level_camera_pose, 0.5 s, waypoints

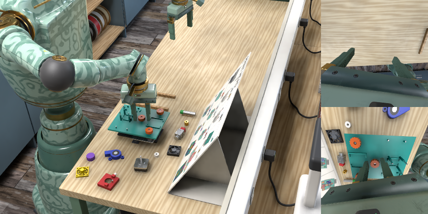R -125 980 1217, 1 100 0, -100 1 8, 34. L 26 904 1659, 1 100 0, -60 0 -80, 110. Base. Camera 1055, -4 61 79, 100 6 0
R469745554501600500400501508034 L506726665501600500440500420110 B500500500

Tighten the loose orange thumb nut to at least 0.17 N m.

R469745554500600500413501450034
